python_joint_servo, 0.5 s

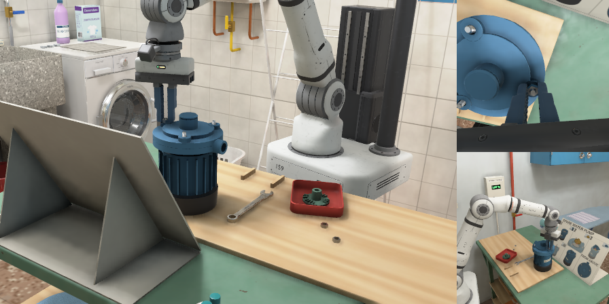R joints 0 24 85 0 72 145, 618 -1 197, 0 0 -100, 57 -82 0, 12. Torso joints 422. Base. Camera 1234 792 493, -67 -66 -35, -71 71 3
arm.servo_j([0.001, 0.415, 1.480, -0.001, 1.249, 2.533])
arm.gripper.move(0.012)
torso.move(0.422)
base.move(0.000, 0.000, 0.000)

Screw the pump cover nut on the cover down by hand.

arm.servo_j([0.001, 0.415, 1.483, 0.000, 1.245, 2.544])
arm.gripper.move(0.026)
